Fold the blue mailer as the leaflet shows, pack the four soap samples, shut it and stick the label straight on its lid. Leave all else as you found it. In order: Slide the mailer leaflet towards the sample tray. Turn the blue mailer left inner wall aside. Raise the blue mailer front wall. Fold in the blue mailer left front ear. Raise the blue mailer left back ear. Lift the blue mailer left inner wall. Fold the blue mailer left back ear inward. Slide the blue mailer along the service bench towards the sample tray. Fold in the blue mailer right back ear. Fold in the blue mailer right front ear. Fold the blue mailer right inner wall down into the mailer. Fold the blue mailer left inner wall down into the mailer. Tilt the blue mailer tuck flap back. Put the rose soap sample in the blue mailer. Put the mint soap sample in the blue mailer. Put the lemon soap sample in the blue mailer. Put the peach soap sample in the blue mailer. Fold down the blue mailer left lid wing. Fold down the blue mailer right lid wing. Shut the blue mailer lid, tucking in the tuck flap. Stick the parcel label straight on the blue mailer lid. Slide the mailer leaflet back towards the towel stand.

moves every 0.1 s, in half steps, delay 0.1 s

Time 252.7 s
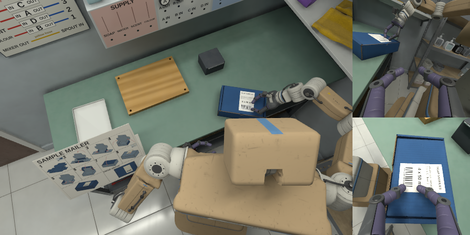C568 R589770374444582513519497598022t500480646i500519647e657702320 L530764315595518525530463412030t500523646i500477646e439736251

R520416492
R538422482
R530452486
R512482492
hold
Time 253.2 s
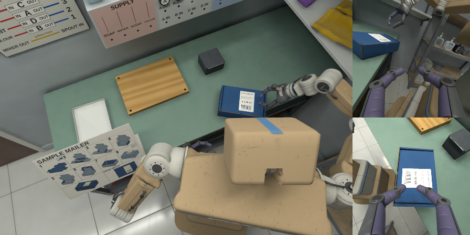C568 R594752373444582514519496598022t500480646i500519647e662694318 L530764315595519525530463412030t500523646i500477646e439736251

R500498498
hold
hold
L502498496
R502498500
L502498498
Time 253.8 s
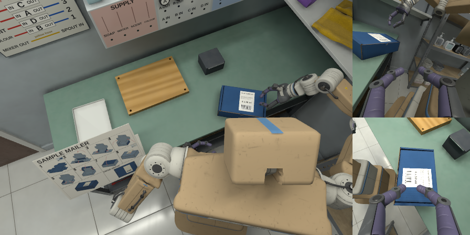C568 R594752373444582514519496598022t500480646i500519647e662693318 L530764315595519525530463412030t500523646i500477646e439736251

hold
hold
hold
B500501503
B500504513
B499507525
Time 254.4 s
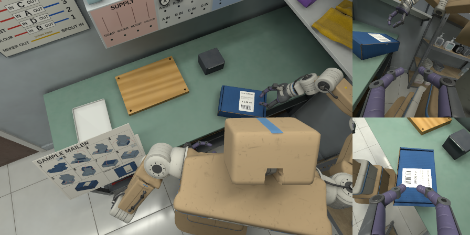C568 R593752373444582513518496598022t500480646i500519647e662693319 L530764315595519525531463412030t500523646i500477646e439736251

B498510538
B498514549
B497517560
B497519567
B496520574
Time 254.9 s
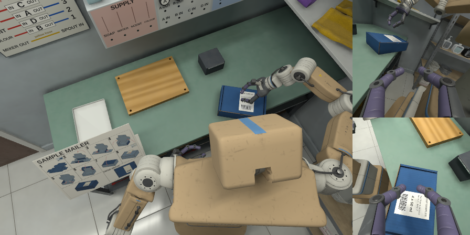C568 R568752380443582504501497600022t500480646i500519647e647693335 L515764312589519541545463419030t500523646i500477646e437736235

B496522580
B496522581
B496522579
B496521575
B496520570
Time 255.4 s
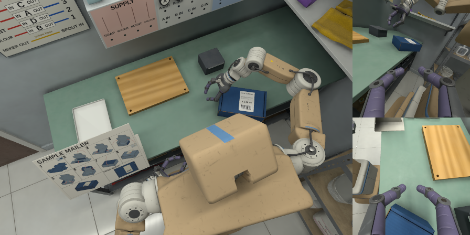C568 R528752381444582489476497597022t500480646i500519647e613693359 L494764301576519562564463433030t500523646i500477646e439736205

B497518562
B498515554
B498512543
B498509531
B499505518
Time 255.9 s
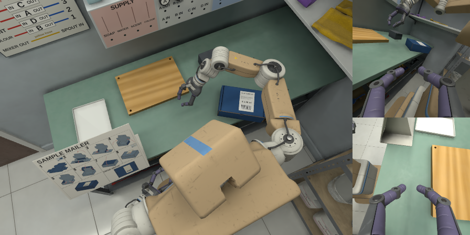C568 R494752373448582477455497589022t500480646i500519647e583693371 L479764288560519578578463449030t500523646i500477646e446736183

hold
hold
hold
hold
hold
R463506473470502515500t500494500i500506500
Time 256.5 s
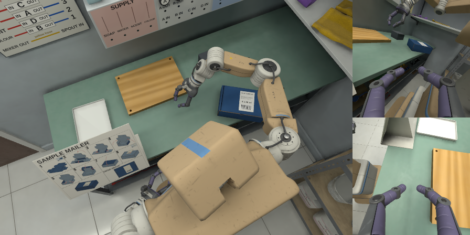C568 R492752372448582476453496588022t500480646i500519647e579693372 L478764287559519579579463450030t500523646i500477646e447736180

R427516447439504528500
R414524431424506534500
R419522425424508534500
R429518413428514532500
R439514400438518527500
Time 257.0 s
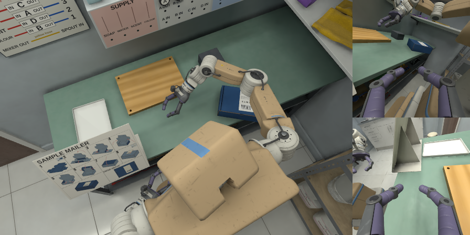C568 R475755359433551446454529584034t500475646i500525647e570709368 L478764287559519579579463450030t500523646i500477646e447736180

R449506393458520518500
R452500387474522510500e520592442
R450492389489522504500e514574444
R451488397497520500500
R467490433500514500500
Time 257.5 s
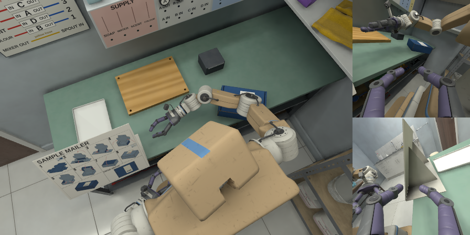C568 R461757332419522446462550578034t500474646i500525647e571733355 L478764287559519579579463450030t500523646i500477646e447736180

R488494473
hold
hold
R485496490
R467496484502500501500
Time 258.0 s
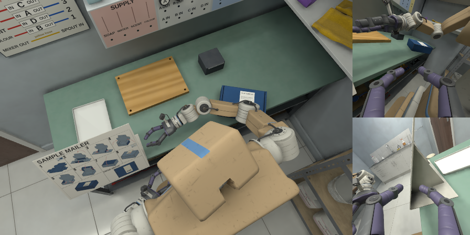C568 R456756324416522451467550580034t500474646i500525647e570738350 L478764287559519579578463450030t500523646i500477646e447736180

R457496481
R457496481
R459496480
R464496481
R476498489
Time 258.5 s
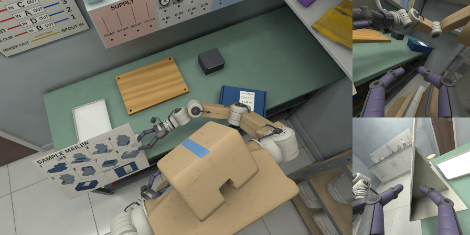C568 R445755320416522451467550580034t500474646i500525647e560737347 L478764287559519579579463450030t500523646i500477646e447736180

hold
hold
hold
Rt500506500i500495500
hold
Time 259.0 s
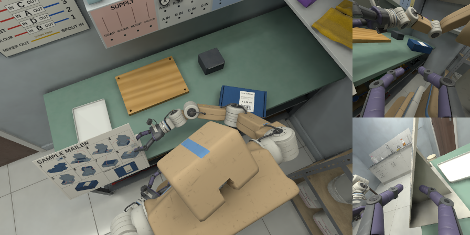C568 R442755318415522451467550580034t500474646i500525647e557737346 L478764287559519579578463450030t500523646i500477646e447736180

Rt500506500i500495500
Rt500506500i500495500
Rt500506500i500495500
Rt500506500i500495500
Rt500506500i500495500
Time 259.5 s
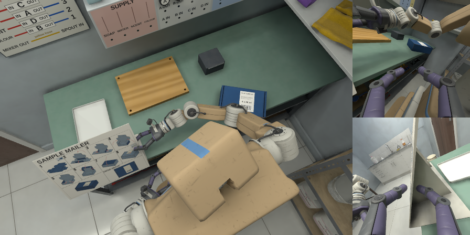C568 R442756318415522451467550580019t500483646i500519647e557737346 L478764287559519579578463450030t500523646i500477646e447736180

Rt500506500i500495500
Rt500506500i500495500
Rt500506500i500495500
Rt500501500i500495500
Ri500495500
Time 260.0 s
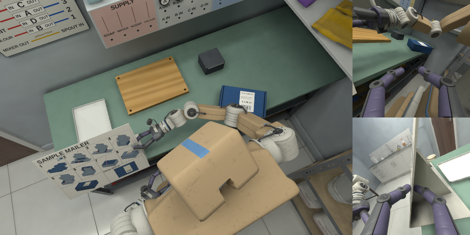C568 R442755318415522451467550580001t500493647i500511647e557737346 L478764287559519579578463450030t500523646i500477646e447736180

Rt500505498i500495498
Rt500512495i500488494
Rt500517491i500481489
Rt500517491i500479488
Rt500516492i500478489
R510496503
R524496509
R536498513i500478488
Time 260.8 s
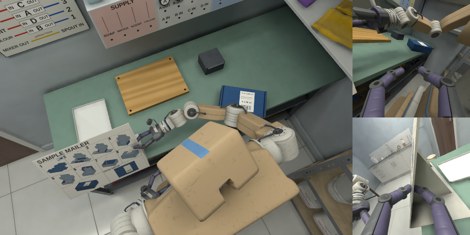C568 R442755318415522452467550580000t500495646i500509646e557737346 L478764287559519579578463450030t500523646i500477646e447736180

R542498515
R552496518e548500517
R565496524e561498520
R574496529
R576498530
